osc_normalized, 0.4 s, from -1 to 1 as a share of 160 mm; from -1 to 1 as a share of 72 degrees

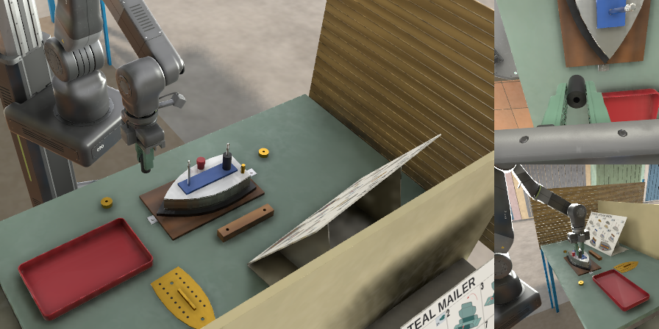R 421 -187 143, 0 0 -100, 91 -42 -1, 21. Base. Camera 1009 -903 1036, -30 65 -70, 87 48 7

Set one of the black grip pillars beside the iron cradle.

[-0.229, -0.142, -0.479, 0.000, 0.000, 0.000, 0.99, 0.000, 0.000, 0.000]
